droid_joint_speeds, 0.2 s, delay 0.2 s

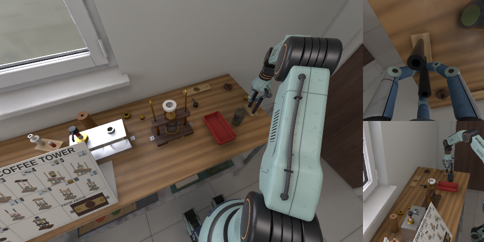R joints 43 49 70 7 55 -87, 438 -427 77, 0 0 -100, 77 64 0, 11, tips 0 -13 146, 13 7 146, -12 6 146. Torso joints 255. Base. Camera 40 181 713, 53 -23 -81, -40 -92 0

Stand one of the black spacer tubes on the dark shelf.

[0.01, -0.19, -0.01, -0.02, 0.19, 0.02, 1.00, 0.000, 0.000, 0.000, 0.000, 0.000, 0.000, 0.000, 0.000, 0.000, 0.000, 0.000, 0.000, 0.00]
